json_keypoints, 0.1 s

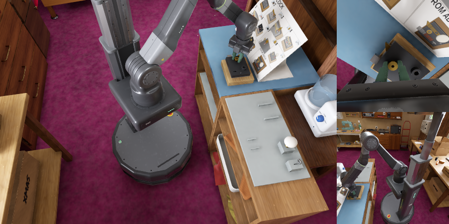R 116 512 71, 0 0 -100, 95 32 0, 23. Base. Camera 714 -268 1044, -46 26 -85, 55 84 -4
{"arm": {"points": [116.4, 512.5, 190.7, 95.9, 505.3, 70.7, 137.0, 519.2, 70.7]}, "base": [0.0, 0.0, 0.000]}

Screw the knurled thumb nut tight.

{"arm": {"points": [116.2, 512.3, 192.2, 89.2, 506.3, 72.2, 143.4, 517.6, 72.2]}}
